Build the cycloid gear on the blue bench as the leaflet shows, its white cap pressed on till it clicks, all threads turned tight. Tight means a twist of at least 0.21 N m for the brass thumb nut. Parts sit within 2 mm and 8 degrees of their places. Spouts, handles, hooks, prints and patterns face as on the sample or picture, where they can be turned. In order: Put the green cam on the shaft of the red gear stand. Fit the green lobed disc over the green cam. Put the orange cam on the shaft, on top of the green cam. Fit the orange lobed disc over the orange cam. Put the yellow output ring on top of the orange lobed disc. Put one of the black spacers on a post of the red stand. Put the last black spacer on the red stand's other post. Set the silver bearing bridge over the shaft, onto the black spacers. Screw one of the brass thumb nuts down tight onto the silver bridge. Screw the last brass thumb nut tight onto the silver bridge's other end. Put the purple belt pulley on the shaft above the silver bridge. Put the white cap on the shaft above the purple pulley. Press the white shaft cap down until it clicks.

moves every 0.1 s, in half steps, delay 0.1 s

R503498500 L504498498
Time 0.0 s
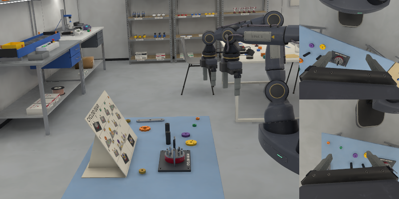C517 R573623734500600500520500402110e649548726 L580606634500600500521500402110e646547591

R503492500 L504492498
R504478498e500482500 L503478500e500482500
R503464497e500464500 L503464500e500464500
R503456497e500456500 L503456500e500456500
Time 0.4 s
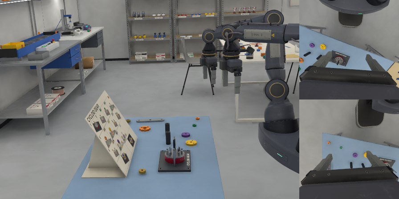C517 R573619734500600500520500402110e649547726 L580603634500600500521500402110e646546591

R503458500e500458500 L503458497e500458500
R503464500e500460500 L501466499e500460500
R503482500e500478500 L503482500e500478500
hold
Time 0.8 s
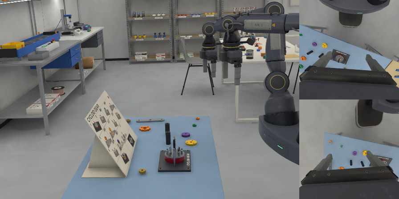C517 R573612734500600500520500402110e649537726 L580596634500600500521500402110e646537591

hold
L503498497
R503496497
hold
B505498502
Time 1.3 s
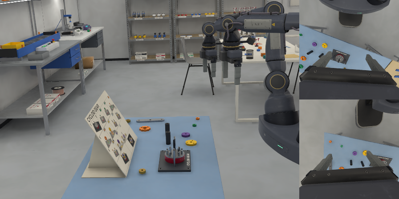C517 R573611734500600500520500402110e649537726 L580595634500600500521500402110e646536591

B515493507
B527487514
B539481519
B546478522
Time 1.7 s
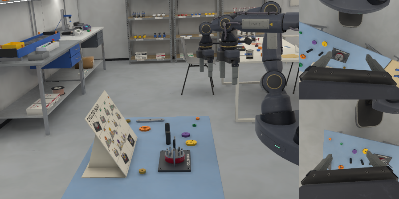C517 R568611733500600500522500402110e641537727 L577595633500600500522500402110e640536592

B553476526
B556475528
B555475527
B553475526
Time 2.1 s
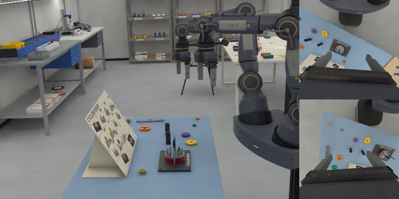C517 R539611731500600500529500404110e611537729 L555595631500600500529500404110e621536594

B547478523
B538482519
B527487513
B515493508
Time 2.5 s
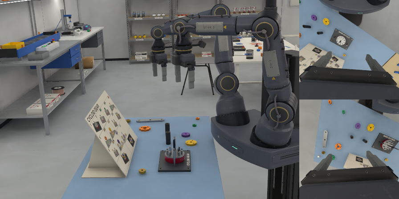C517 R507612725501600500536500407110e584537730 L531595627501600500537500407110e603536596

hold
hold
hold
hold
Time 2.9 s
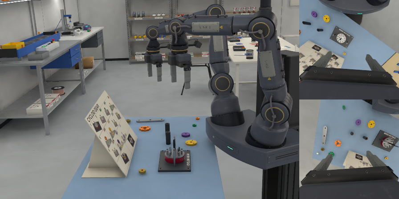C517 R503611724500600500538500407110e580537729 L528595626500600500538500407110e601536596

hold
hold
hold
R509504502500498500460 L509498490
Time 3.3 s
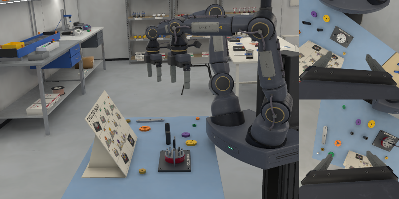C517 R502611724500600500538500407110e579537729 L528595626500600500538500407110e600536596

R514510505500496500460 L516500480500498500500
R526522510500492500460 L527500462500494500500
R537536515500488500500 L536498446500494500500
R549552521500484500460 L544498434500492500500
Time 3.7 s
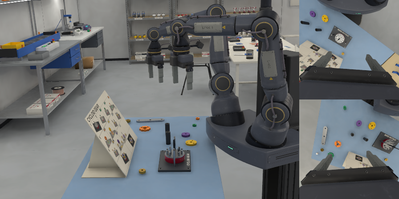C517 R505614725501600500541500409106e581537729 L530595622500600500540500408110e604536594

R559566527501480501460 L549500429500492500500
R566576531501478501465 L551500427500492500500
R569580534500476500500 L549498426500492500500
R571582535500476500500 L549498426500490500500
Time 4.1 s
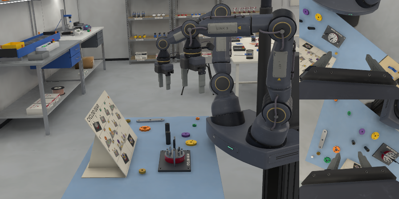C517 R517628731500600500553500415048e587537728 L540595607500600500545500411110e616535587

R571582535500476500500 L548498427500490500500
R572582534500476500500 L549500429499492499500
R571582535500476500500 L548500427499492499500
R571584535500474500500 L549500426500490500500
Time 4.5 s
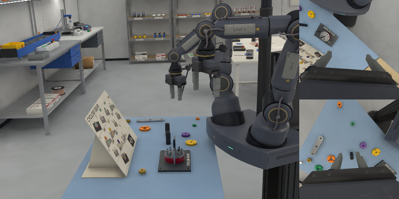C517 R532646739500600500568500426042e589536727 L550595592500600500551500414110e628537583

R568580533500476500500 L548498430500492500500
R562580530500478500500 L547498429497492500500
R554572527501480501500 L543498433497492500500
R545568525501482501500 L544500432500492500500
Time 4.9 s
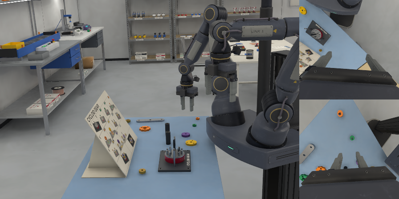C517 R546665745500600499579499439042e577537728 L561595576500600500556500417110e639539582

R538562521503486500500 L547500429500490500500
R526550516501490499500 L548500430499490499500
R516536509500494500500 L544498434499492499500
R507520504 L536498446500494500500
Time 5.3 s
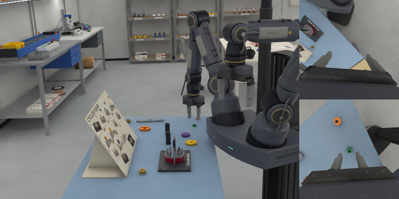C517 R554677749500600500585500447042e559543735 L569595563500600500561500421110e645541583

R503510500 L529500459500496500500
L517500475
L509498487
L503500494500498500500
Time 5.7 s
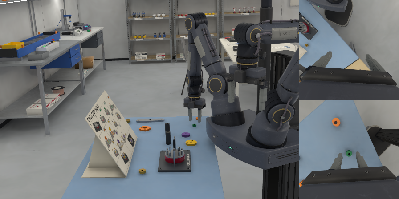C517 R555681750500600500586500449042e557545739 L576595552500600500564500423110e648541583

L501500499
hold
hold
hold
R500508500500498500500
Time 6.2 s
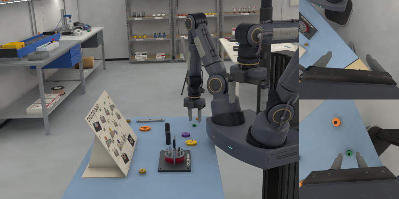C517 R555681750500600500586500449042e557545739 L577595551500600500565500424110e648541584

R500518497
R500524497
R500526500
R500518500500498500500
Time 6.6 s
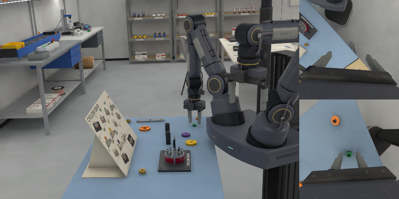C517 R555684750500600500586500449042e556548743 L577595551500600500565500424110e648541584

R500510500
hold
hold
hold
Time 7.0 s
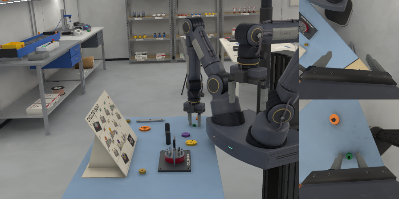C517 R555687750500600500587500450042e555551747 L577595551500600500565500424110e648541584

R501500499500500500475
hold
R501498501
R501498501
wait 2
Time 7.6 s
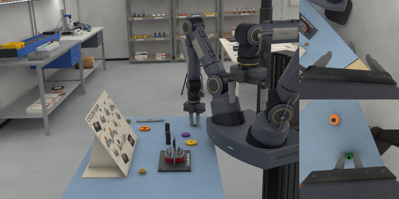C517 R555687750500600500587500450026e555550747 L577595551500600500565500424110e648541584

hold
R500500500500500500496
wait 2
R501488499
R500476497
R492468482501498501500
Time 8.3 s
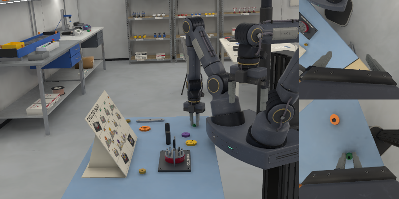C517 R555686750500600500587500450021e555550745 L577595551500600500565500424110e648541584

R486464465500494500500
R481466455500492500500e512470446
R478472453500492500500
R478476450500492500500
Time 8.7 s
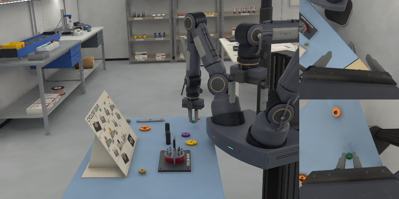C517 R552679744500600500588500453021e557543734 L577595551500600500565500424110e648541584

R475478447500490500500
R473478440500490500500e521484471
R472480436499490501500e528486482
R472480436499490501500e525490490
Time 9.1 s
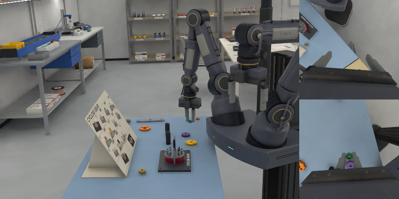C517 R546674732500600500591500459021e560539726 L577595551500600500565500424110e648541584

R468476422500488500500e522492493
R460472401500484500500
R460472393499484501500
R458472386497486500500
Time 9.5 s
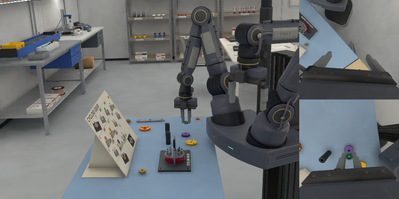C517 R539670715500600501595500469021e563537723 L577595551500600500565500424110e648541584

R461474386497486500500
R464476383497486500500
R467478382497488500500
R468480381497488500500
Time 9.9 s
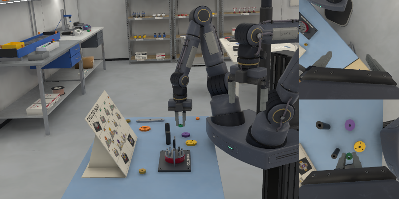C517 R531664691500600501598501480021e559536713 L577595551500600500565500424110e648541584

R472484379499490499500
R475486379499490499500
R478488388497492500500
R483490400497494500500
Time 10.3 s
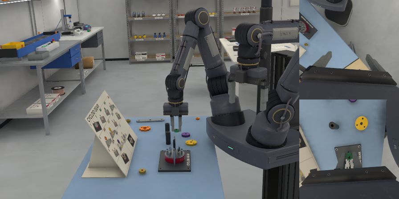C517 R524660665500600501599500488021e554538698 L577595551500600500565500424110e648541584

R487492420497496500500
R492496444499496501500e495510458
R496500466e497508470
R498504487e497506486
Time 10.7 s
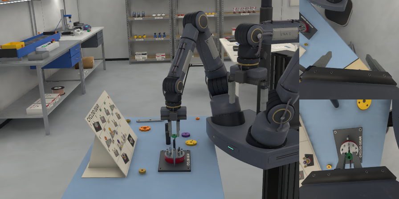C517 R521659647500600500600500492021e551540686 L577595551500600500565500424110e648541584

R499504499499500499500e497504494
Re497502497
hold
hold
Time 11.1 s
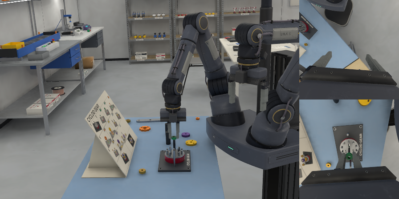C517 R520660645500600500600500492021e551541684 L577595551500600500565500424110e648541584

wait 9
R503498503
hold
R503498503
hold
hold
hold
hold
hold
hold
hold
R502504504
R502508504
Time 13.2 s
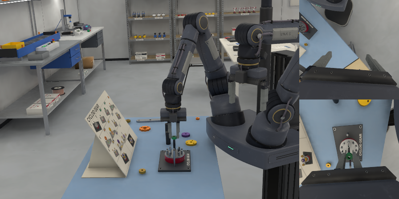C517 R521660645500600500600500492021e551540685 L577595551500600500565500424110e648541584

R501508501
R501506501
R501504501
hold
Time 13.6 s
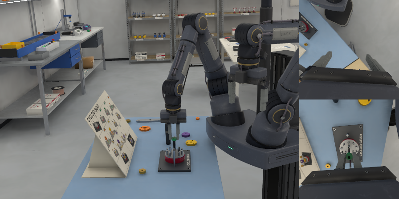C517 R521661645500600500600500492021e550541684 L577595551500600500565500424110e648541584

hold
hold
R503506503
R503518503
R501530501
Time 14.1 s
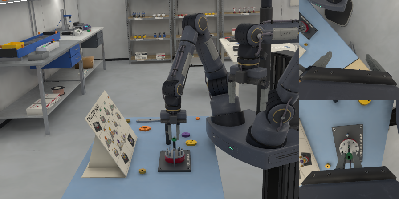C517 R521662645500600500600500492021e550541683 L577595551500600500565500424110e648541584

R501538501
R502540504
R502540504
R501536501
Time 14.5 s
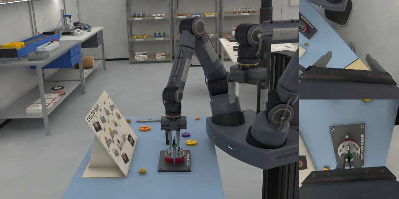C517 R521670645500600500600500492021e546545678 L577595551500600500565500424110e648541584

R501530501
R500518503
R500510503500500500510
R501504501500500500507
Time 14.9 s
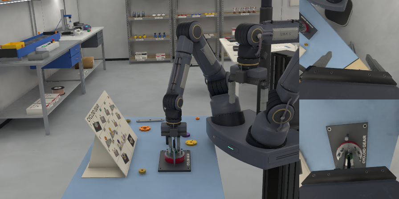C517 R521677645500600500600500492021e542548674 L577595551500600500565500424110e648541584

hold
hold
hold
hold
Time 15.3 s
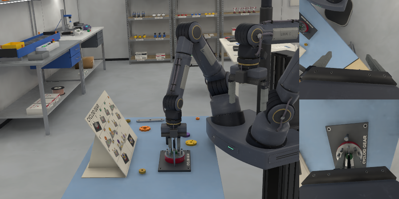C517 R521677645500600500600500492028e542549673 L577595551500600500565500424110e648541584

hold
hold
R500488503
R500474503
R503460503
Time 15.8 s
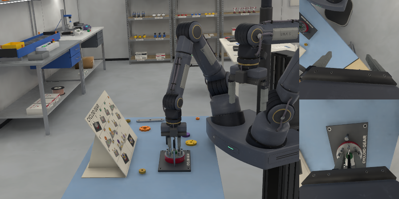C517 R520676645500600500600500492028e542548674 L577595551500600500565500424110e648541584

R503450503
R501446501
R499444501
R499446504
